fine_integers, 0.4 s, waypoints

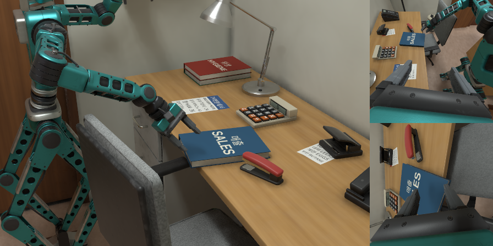R 396 -550 830, 63 -20 -75, -77 -30 -56, 62. L 425 37 1170, -15 -75 -64, -96 26 -7, 94. Camera -98 -1781 1522, 33 84 -43, 93 -37 -2
39619,-55039,82982,-21469,16895,-9585,6184,42460,3678,117023,14199,-19158,7500,9400

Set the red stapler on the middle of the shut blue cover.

51368,-63658,85182,-25875,17614,-11830,9351,42500,3661,117002,14201,-19155,7495,9400
